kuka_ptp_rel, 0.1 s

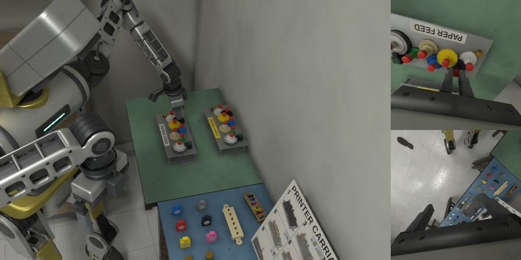R joints 133 37 -102 102 -54 97 -117, 380 -139 435, 0 0 -100, 0 100 0, 110. L joints 59 116 -104 119 70 -41 55, 184 520 79, 12 10 -99, -67 74 0, 14. Torso joints 477. Base. Camera 733 -484 1129, -30 64 -70, 88 47 5

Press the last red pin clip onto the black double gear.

R: PTP_REL {A1 -0.03, A2 -0.10, A3 -0.01, A4 -0.03, A5 -0.01, A6 -0.03, A7 0.03}
L: PTP_REL {A1 0.00, A2 -0.09, A3 -0.06, A4 -0.14, A5 0.05, A6 0.08, A7 -0.06}
L: GRIP(0.0)
